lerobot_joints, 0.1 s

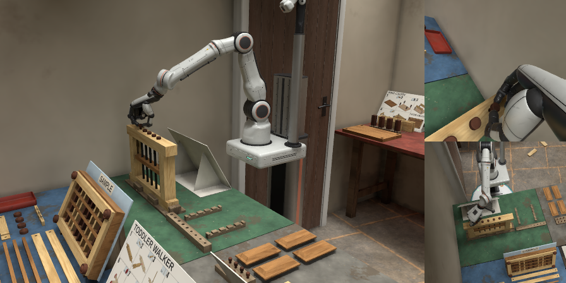R joints 13 10 109 144 -47 -89, 620 -230 1095, 4 -7 -100, 50 -86 8, 7, tips 24 45 155, 25 85 157, 9 62 97, -14 58 86, -31 57 78. Torso joints 577. Base. Camera 1351 1583 1595, -52 -81 -29, -84 54 0
{"j1.pos": 13.0, "j2.pos": 9.6, "j3.pos": 109.4, "j4.pos": 143.8, "j5.pos": -47.1, "j6.pos": -88.6, "grip.pos": 5, "thumb_x.pos": 24.1, "thumb_y.pos": 45.3, "thumb_z.pos": 154.6, "index_x.pos": 25.4, "index_y.pos": 84.7, "index_z.pos": 156.7, "middle_x.pos": 8.8, "middle_y.pos": 61.7, "middle_z.pos": 96.8, "ring_x.pos": -14.4, "ring_y.pos": 57.8, "ring_z.pos": 86.2, "little_x.pos": -30.8, "little_y.pos": 57.2, "little_z.pos": 78.1, "t1.pos": 576.6, "forward.pos": 0.0, "left.pos": 0.0, "turn_left.pos": 0.0}

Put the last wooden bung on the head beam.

{"j1.pos": 13.0, "j2.pos": 9.8, "j3.pos": 109.6, "j4.pos": 143.3, "j5.pos": -46.8, "j6.pos": -88.2, "grip.pos": 3, "thumb_x.pos": 25.0, "thumb_y.pos": 46.8, "thumb_z.pos": 153.4, "index_x.pos": 26.2, "index_y.pos": 82.0, "index_z.pos": 155.2, "middle_x.pos": 8.7, "middle_y.pos": 61.7, "middle_z.pos": 96.7, "ring_x.pos": -14.6, "ring_y.pos": 58.0, "ring_z.pos": 85.8, "little_x.pos": -30.3, "little_y.pos": 57.1, "little_z.pos": 78.1, "t1.pos": 576.6, "forward.pos": 0.1, "left.pos": 0.0, "turn_left.pos": 0.0}
